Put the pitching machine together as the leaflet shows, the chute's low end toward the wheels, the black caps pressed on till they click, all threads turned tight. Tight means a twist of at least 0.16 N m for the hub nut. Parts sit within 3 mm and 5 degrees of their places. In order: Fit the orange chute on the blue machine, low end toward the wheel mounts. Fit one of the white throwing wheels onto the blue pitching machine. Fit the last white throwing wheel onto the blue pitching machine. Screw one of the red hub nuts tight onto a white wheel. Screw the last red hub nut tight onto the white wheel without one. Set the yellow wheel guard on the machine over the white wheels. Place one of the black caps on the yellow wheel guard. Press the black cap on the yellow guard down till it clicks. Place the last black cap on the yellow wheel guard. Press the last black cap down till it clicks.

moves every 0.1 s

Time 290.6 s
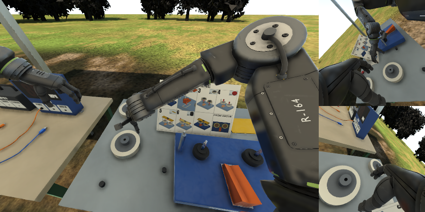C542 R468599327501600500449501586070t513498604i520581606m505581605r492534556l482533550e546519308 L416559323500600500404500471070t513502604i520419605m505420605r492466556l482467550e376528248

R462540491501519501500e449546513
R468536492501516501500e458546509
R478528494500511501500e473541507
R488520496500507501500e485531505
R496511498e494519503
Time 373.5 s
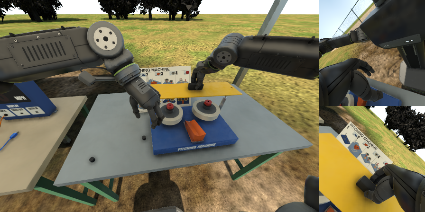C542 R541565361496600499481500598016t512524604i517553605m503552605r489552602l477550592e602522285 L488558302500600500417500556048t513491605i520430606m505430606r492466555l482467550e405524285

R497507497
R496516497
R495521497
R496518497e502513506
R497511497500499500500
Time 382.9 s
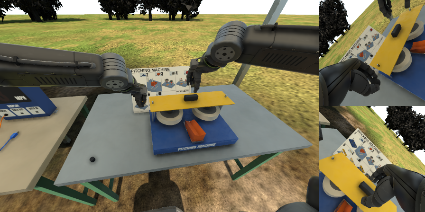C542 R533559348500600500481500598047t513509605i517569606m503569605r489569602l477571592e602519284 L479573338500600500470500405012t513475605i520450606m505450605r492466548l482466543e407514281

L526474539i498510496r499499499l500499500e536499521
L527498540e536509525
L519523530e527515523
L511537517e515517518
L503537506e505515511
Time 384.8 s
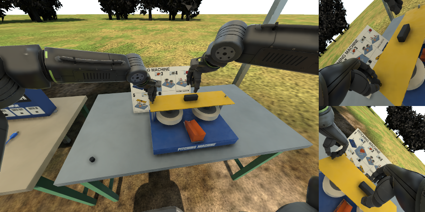C542 R533558348500600500481500598047t513509605i517569606m503569605r489569602l477571592e601519283 L490578355502600497470498405012t513475605i520450606m505450605r491465547l482465543e420520291

L499506500
L499506499
L499506499
L499506499
L499507499
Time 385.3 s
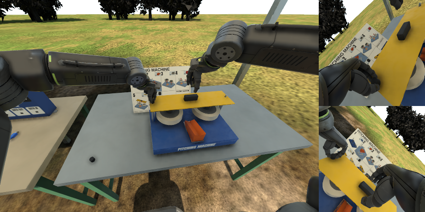C542 R533558348500600500481500598047t513509605i517569606m503569605r489569602l477571592e601519283 L490581355503600496470497405012t513475605i520450606m505450605r491465547l482465543e419522292

L499507499
L500506499
L499504499
hold
L499499499
hold
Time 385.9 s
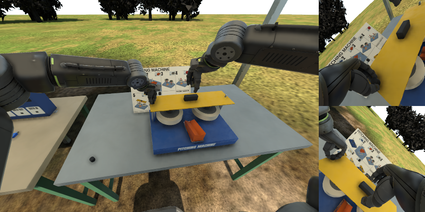C542 R533558348500600500481500598047t513509605i517569606m503569605r489569602l477571592e601519284 L490583355504600496470498405012t513475605i520450606m505451605r491465547l482465543e419523293

hold
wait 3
L499501499t502489497i499506498m500503499
Lt500498500i500502500m500501500
Lt500501500i500499500m500499500
Lt500501500i500499500m500498500
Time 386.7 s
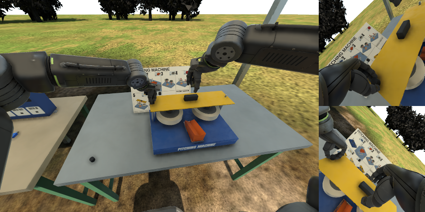C542 R533558348500600500481500598047t513509605i517569606m503569605r489569602l477571592e601519284 L490583355503600496470497405014t513477605i521449606m505450605r491465547l482465543e419523293

Lt500502500i500498500m500498500
L500499498t500502500i500497500m500497500
L500492498502500502500t500506499i499492499m500493500r500500501l500500501
L500484498503501503500i499492499m500492500r501502503l500501503
L499482496503501503500t500503500r500501505l500501502
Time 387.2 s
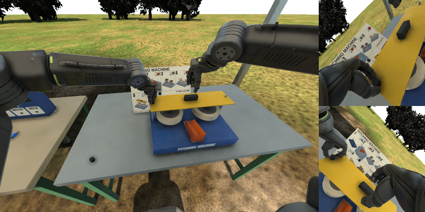C542 R533558347500600500481500598047t513509605i517569606m503569605r489569602l477571592e601519283 L490581355502600498470498405027t513482604i520442605m505443605r491465549l481466544e420522292

L498486493502500502500r500501503l501501504
L497492488r500500502
L496496484t500499500m500499500r500500502l501501503
L496500485
L497504490r500500502
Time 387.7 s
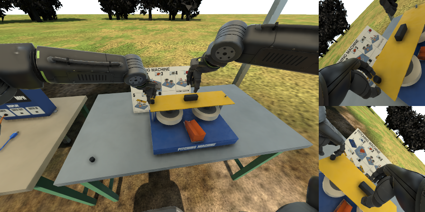C542 R533558348500600500481500598047t513509605i517569606m503569605r489569602l477571592e601519283 L489577351500600500470500405030t513482605i520439605m505440605r492466553l482467549e417519290

L498508495r500500502l500500501
L499511497
L499512498
L499514499e502503503
Li500499501m500499501
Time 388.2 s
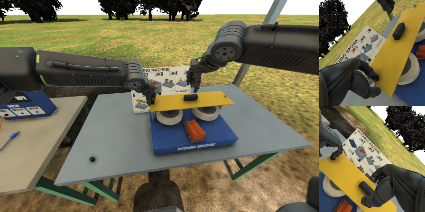C542 R533558348500600500481500598047t513509605i517569606m503569605r489569602l477571592e601519284 L489579350500600501470501405029t513482605i520440604m505440604r492466555l482467550e417520290

hold
L498512499m500498502
Li501498502
hold
R498499500 L498511498i501497502m500497503
R493499498500498500500 L498504499m500496503
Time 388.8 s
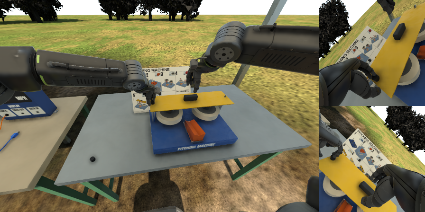C542 R533559348500600500481500598047t513509605i517569606m503569605r489569602l477571592e601519285 L489580350501600502470502405029t513482605i520441605m505441605r492466555l482467550e417519291

R486500495500496500500 L498495499i501496502
R472506490500492500500 L495490500498501501500
R459513484500489500500 L490485500499502501500m500497501
R449519478500486500500e477493518 L478481500500506500500i500501499m500500499
R444523476500484500500e472493520 L465478501500509500500i499502499m500502499
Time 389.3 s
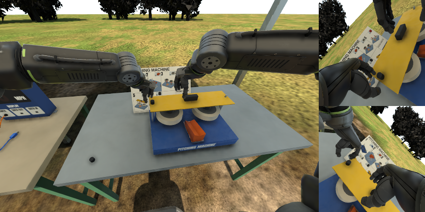C542 R518563342501600500467500594047t513509605i517569606m503569605r489569602l477571592e596517288 L484574350500600500466500406032t513482605i520438606m505438606r492466555l482467550e414518288

R443525476500483500500e468494522 L454478503500512500500m500502499
R442527477500483500500e465497524 L448479505500513500500m500501499
R443527478500484501500e463499525 L447480506500514500500
R444527478500484501500e460502525 L447481505500514500500
R444527477500484501500e457504524 L447482505500514500500
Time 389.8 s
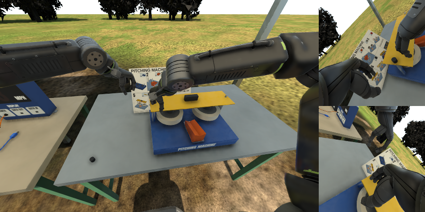C542 R493575333501600500445500583047t513509605i517569606m503569605r489569602l477571592e581515298 L462565353500600500448500415030t513482605i520439606m505439605r492466555l482467550e398523280

R444528477500484501500e455507523 L447483505500514500500
R444528477500484501500e453509522 L451483504500513500500
R445528478500484501500e451512520 L457485504500512500500
R445529478500484501500e450514518 L469489503500509501500
R446529478500484501500e449518516 L480493501500506501500
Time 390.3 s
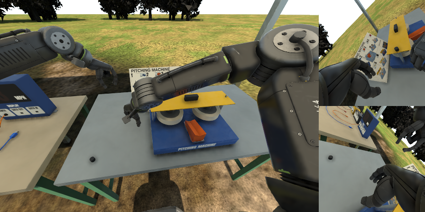C542 R469587324501600500426501568047t513509605i517569606m503569605r489569602l477571592e561519307 L443559355500600500434500425030t513482605i520439606m505439605r492466555l482467550e391529275

R446529478500484501500e449520513 L490496500
R446529478500484501500e448523510
R445529478500484501500e448525507
R446530479500484501500e448528504 L501499499500500500500
R446530479500484501500e451536503
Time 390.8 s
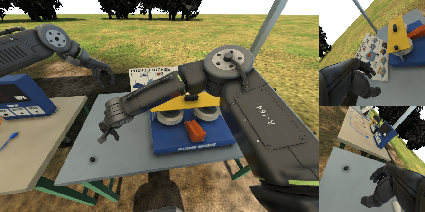C542 R447599316501600500413501550047t513509605i517569606m503569605r489569602l477571592e538528311 L441559355500600500432500426030t513482605i520439606m505439605r492466555l482467550e390529275

R447531479501484501500e455549503
R447532479501484501500e459564502
R449534480500485501500e462568497
R455534482500487502500e465567492 Le501500501
R463532485500489502500e472559488
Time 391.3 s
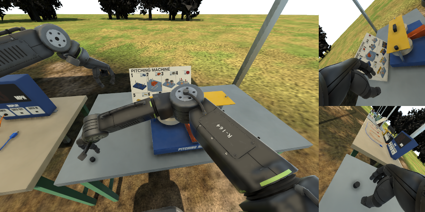C542 R423615306501600499404501527047t513509605i517569606m503569605r489569602l477571592e519552311 L441559355500600500432500426030t513482605i520439606m505439605r492466555l482467550e391529275

R476526490501493501500e481544489
R488520494e490530492
R496512498e495518495
L502499499
hold
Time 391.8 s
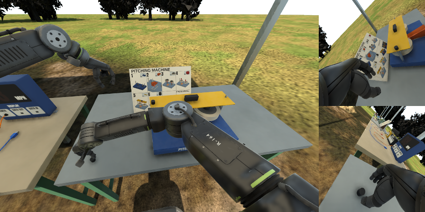C542 R418622305500600500403500523047t513509605i517569606m503569605r489569602l477571592e514566308 L442559355500600500432500426030t513482605i520439606m505439605r492466555l482467550e391529275

hold
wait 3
R502500500 L503499499
R503500500
L503498499
hold
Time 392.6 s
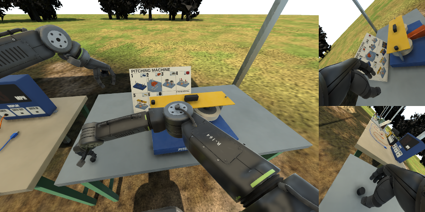C542 R418622305500600500403500523047t513509605i517569606m503569605r489569602l477571592e515566308 L442559355500600500432500426030t513482605i520439606m505439605r492466555l482467550e391529275

L502499499
hold
hold
R501505498500499500500t500505500i501495500m500495500r500495500l500494500e501509499
R501511497e501520497
R501518497t500505500i500495500m500495500r500495500l500495500e502527495
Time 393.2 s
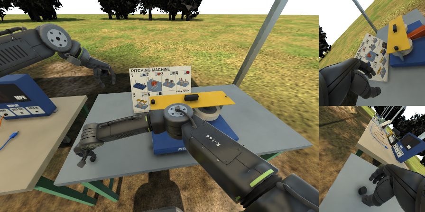C542 R418624305500600500402501522039t513513605i518565606m503565605r490565602l477565592e515568308 L442558355500600500432500426030t513482605i520439606m505439605r492466555l482467550e391529275

R501520498500500501500t500504500i500494500m500495500r500495500l500495500e501531493
R501518498t500504500i500494500m500495500r500495500l500494500e501526493
R501514499t500504500i500494500m500495500r500495500l500495500e501520494
Rt500505500i500494500m500495500r500495500l500495500e499512496
R501503499500500500500t500505500i500494500m500495500r500495500l500495500 L501499499
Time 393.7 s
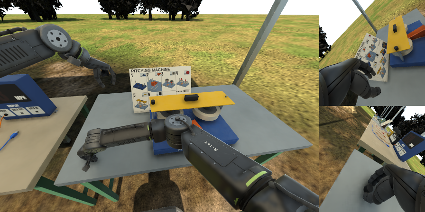C542 R418631304500600500402500522024t513519605i518556606m503557605r490558602l477558592e515578305 L442559355500600500432500426030t513482605i520439606m505439605r492466555l482467550e391529275

R501500499t500505500i500493500m500495500r500495500l500495500
Rt500505500i500493500m500495500r500496500l500495500
Rt500505500i500493500m500495500r500495500l500495500
Rt500500499i500498500m500494500r500495500l500495500
Ri500499499m500494500r500495500l500495500
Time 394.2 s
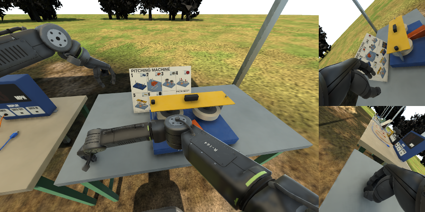C542 R418631304500600500402500522015t513522605i518549606m503550606r490550602l477550592e515578305 L442558355500600500432500426030t513482605i520439606m505439605r492466555l482467550e391529275

R501498499t500507498i499494498m500499499r500493500l500493500
R501492499t501513498i499492498r500493500l500495500e500501500
R501482499
R503466500t501512498m501498499
R507451502t501511497i500491497m501496498e505472511
